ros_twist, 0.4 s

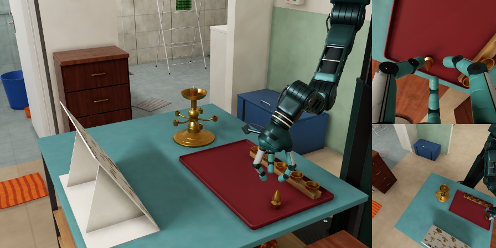R 466 424 102, 0 -1 -100, -95 -31 0, 38, tips 0 -27 153, 23 14 153, -24 14 152. Base. Camera 809 1338 677, -9 -91 -40, -99 11 -1

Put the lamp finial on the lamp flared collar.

twist: {linear: {x: -0.021, y: 0.058, z: -0.047}, angular: {x: 0.00, y: 0.00, z: 0.09}}
gripper: {position: 0.038}
thumb: {thumb_x: 0.000, thumb_y: 0.000, thumb_z: 0.000}
index: {index_x: 0.000, index_y: 0.000, index_z: 0.000}
middle: {middle_x: 0.000, middle_y: 0.000, middle_z: 0.000}
cmd_vel: {linear: {x: 0.000, y: 0.000}, angular: {z: 0.000}}
